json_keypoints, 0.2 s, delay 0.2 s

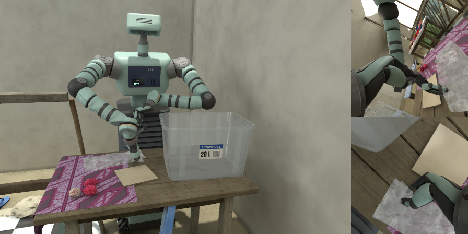R 429 -85 634, -81 12 -58, 59 9 -81, 9, tips 13 24 104, 13 54 105, 5 36 62. L 381 -70 779, 51 -17 -84, -47 76 -44, 0, tips 12 -36 103, 19 -41 105, 3 -41 105. Camera 1529 -192 1109, -93 26 -24, 26 97 2
{"right": {"points": [525.7, -99.2, 703.0, 420.3, -86.1, 645.4, 437.0, -83.7, 622.4], "thumb": [12.6, 24.2, 104.1], "index": [12.6, 54.5, 104.9], "middle": [5.3, 36.3, 62.2]}, "left": {"points": [319.2, -49.9, 879.7, 376.1, -62.7, 774.3, 385.6, -78.0, 783.2], "thumb": [11.7, -35.7, 102.8], "index": [19.4, -41.4, 105.3], "middle": [3.3, -40.8, 105.0]}}

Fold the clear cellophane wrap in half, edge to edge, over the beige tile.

{"right": {"points": [526.0, -99.2, 702.9, 422.2, -86.0, 643.0, 435.4, -84.0, 624.8], "thumb": [12.6, 28.2, 104.1], "index": [12.7, 50.5, 104.9], "middle": [5.2, 36.3, 61.5]}, "left": {"points": [319.1, -50.1, 879.7, 376.1, -62.9, 774.4, 385.6, -78.1, 783.3], "thumb": [11.6, -38.0, 102.6], "index": [19.5, -41.9, 105.1], "middle": [3.4, -40.7, 104.4]}}
